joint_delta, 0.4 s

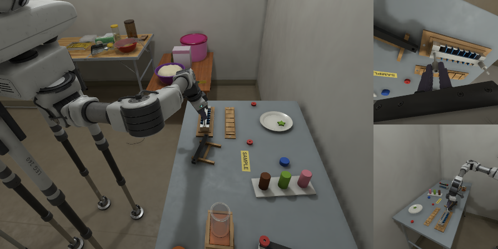R joints 16 104 -100 118 -99 66 -116, 612 331 102, 23 21 -95, -67 75 0, 13. Torso joints 622. Base. Camera 859 -423 736, -31 69 -65, 94 34 -9

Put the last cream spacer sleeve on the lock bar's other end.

R497494491498491496503487 B500500500
